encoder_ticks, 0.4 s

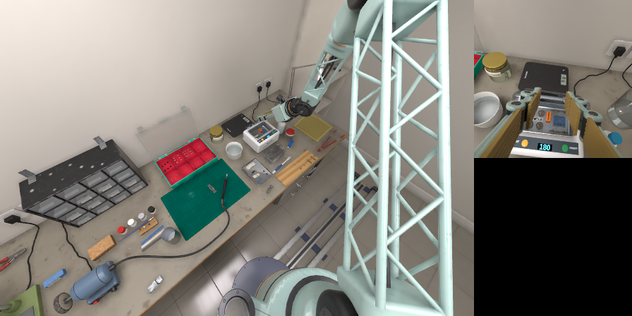R joints -12 57 107 119 34 19, 879 356 1003, 37 59 -72, 85 -52 1, 50. Torso joints 340. Base. Camera 46 235 1758, 53 19 -83, 34 -94 0
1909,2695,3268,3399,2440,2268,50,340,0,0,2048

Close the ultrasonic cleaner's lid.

1954,2749,3302,3442,2542,2156,44,340,0,0,2048
